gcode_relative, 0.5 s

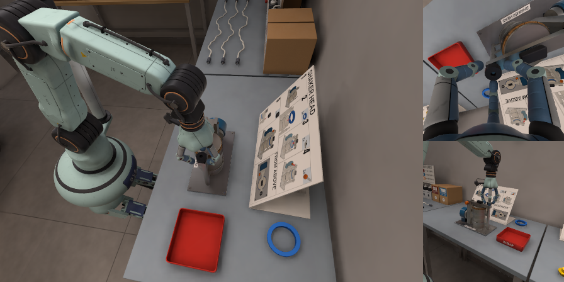R 407 -112 196, 1 0 -100, 88 48 0, 41, tips 0 -29 146, 25 15 146, -24 14 146. Camera 506 -439 731, -11 58 -81, 99 6 -9

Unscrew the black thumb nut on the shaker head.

G91 G1 X0.0 Y0.0 Z0.0 A0.3 B0.0 C-59.1 S42.3
